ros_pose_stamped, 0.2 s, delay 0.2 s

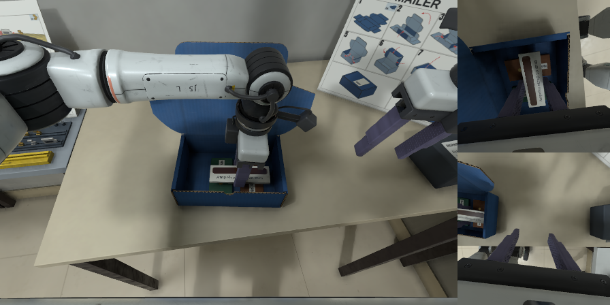R 393 -286 961, 15 7 -99, -3 -100 -8, 69. L 413 -25 846, 0 11 -99, -100 2 0, 43. Base. Head 0 54. Camera 143 0 1295, 59 0 -81, 0 -100 0
right_pose: {position: {x: 0.3931, y: -0.2858, z: 0.9614}, orientation: {x: -0.996, y: 0.015, z: -0.073, w: 0.039}}
right_gripper: {position: 0.0693}
left_pose: {position: {x: 0.4134, y: -0.0254, z: 0.8463}, orientation: {x: -0.700, y: 0.712, z: 0.037, w: 0.037}}
left_gripper: {position: 0.0434}
base: {forward: 0.0000, left: 0.0000, turn_left: 0.000}
head: {pan: -0.001, tilt: 0.941}

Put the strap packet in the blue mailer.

right_pose: {position: {x: 0.3930, y: -0.2859, z: 0.9613}, orientation: {x: -0.996, y: 0.016, z: -0.073, w: 0.039}}
left_pose: {position: {x: 0.4134, y: -0.0256, z: 0.8306}, orientation: {x: -0.697, y: 0.715, z: 0.038, w: 0.038}}
left_gripper: {position: 0.0340}
